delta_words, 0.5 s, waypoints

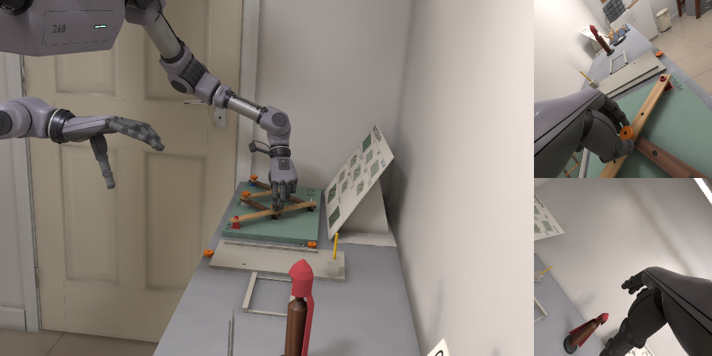R -234 344 1088, 66 71 -26, 75 -64 14, 96, tips 15 -12 123, 26 105 124, 5 106 125, -16 106 122, -40 102 103. L 64 625 1662, 0 100 1, -16 -1 99, 19, tips 15 -31 124, 22 -66 125, 5 -63 125, -12 -43 56, -28 -40 51. Base. Camera 690, 2 31 95, 100 -6 0

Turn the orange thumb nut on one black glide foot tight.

R up 1 near 1 cw 1i500500500m500500500r500500500 L near 2 cw 61 tipleft 1 close 16t500490497i500506498m500504499r500501500l500500500 B500500500
